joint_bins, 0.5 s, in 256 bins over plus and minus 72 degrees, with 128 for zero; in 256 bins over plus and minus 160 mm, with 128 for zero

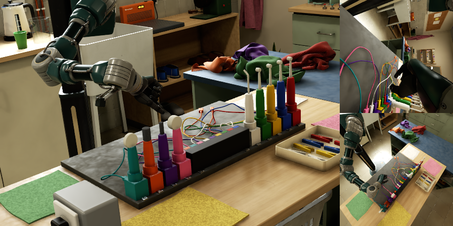R joints -48 45 66 85 115 -99 -143, 221 -547 165, 64 5 -76, -3 100 4, 10, tips 15 29 125, 15 65 125, 7 43 74, -10 40 66, -22 39 60. Torso joints 782. Base. Camera 155 -2103 710, 6 94 -34, 99 -9 -8

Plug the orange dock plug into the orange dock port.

134 144 104 141 133 128 123 28 128 128 128 128 128 128 128 128 128 128 128 128 128 128 128 129 128 128 128
